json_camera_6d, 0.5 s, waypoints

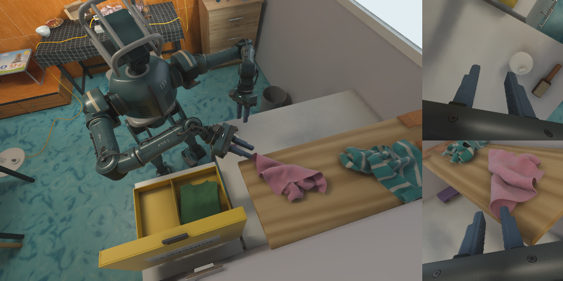R 130 38 656, 91 40 6, -33 82 -47, 22. L 142 -103 874, -1 84 54, -53 -46 71, 35. Base. Camera 1730, -3 -50 -86
{"right": {"position": [0.130, 0.038, 0.656], "rotation": [0.234, -0.410, -0.881, -0.333, 0.818, -0.469], "gripper": 0.022}, "left": {"position": [0.142, -0.103, 0.874], "rotation": [-0.849, 0.274, -0.451, -0.528, -0.464, 0.712], "gripper": 0.035}, "base": [0.000, 0.000, 0.000]}

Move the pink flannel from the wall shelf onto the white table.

{"right": {"position": [0.169, 0.051, 0.650], "rotation": [0.234, -0.410, -0.881, -0.333, 0.818, -0.469], "gripper": 0.022}, "left": {"position": [0.142, -0.103, 0.874], "rotation": [-0.849, 0.274, -0.451, -0.527, -0.464, 0.712], "gripper": 0.035}, "base": [0.000, 0.000, 0.000]}
